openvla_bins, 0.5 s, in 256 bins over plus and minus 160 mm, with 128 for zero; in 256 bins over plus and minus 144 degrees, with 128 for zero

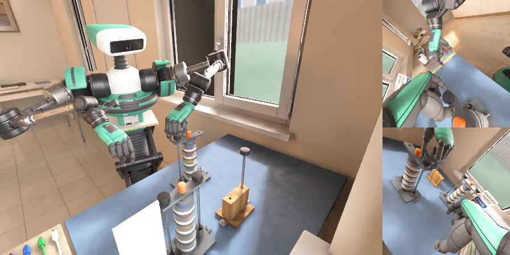R -244 108 690, 5 92 39, 89 14 -44, 49, tips 15 3 124, 15 90 125, 6 44 75, -10 40 66, -22 39 59. L -54 33 745, 4 91 42, 81 -27 52, 25, tips 15 -19 124, 15 -74 125, 6 -44 74, -10 -41 65, -22 -40 59. Base. Camera 583, -5 -91 -41

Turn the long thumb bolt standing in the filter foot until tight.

128 128 128 128 128 128 129 128 128 128 128 128 128 128 128 128 128 128 128 128 128 128 126 127 128 127 93 113 65 128 128 128 128 128 128 128 128 128 128 129 129 128 128 128 128 128 128
